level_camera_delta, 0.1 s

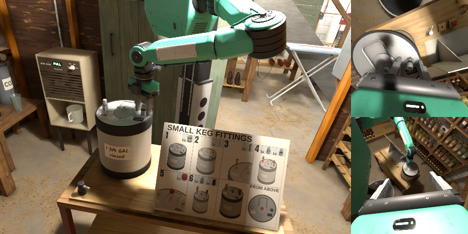R -225 -62 1100, 30 66 -69, -68 -37 -64, 110. L -88 412 760, 0 100 1, 78 1 -62, 44. Base. Camera 687, 4 49 87, 100 -8 0

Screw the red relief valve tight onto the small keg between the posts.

R500500500500500500500 L501492501 B500500500
